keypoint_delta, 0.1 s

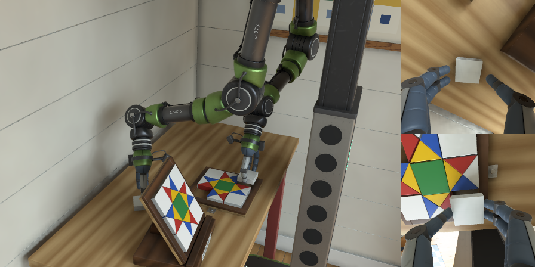R 184 792 1288, 0 100 0, 38 0 92, 53, tips 0 -36 146, 12 35 146, -12 35 147. L -159 794 1167, -1 100 0, 17 0 -99, 65, tips 0 42 145, 12 -41 147, -12 -41 147. Base. Camera 846, 1 45 89, 100 -3 0

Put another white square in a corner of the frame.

R496504501511501512498501485t500506499i500494499m500494499 L497519499502501497501500506t500501500i500500500m500500500 B500500500
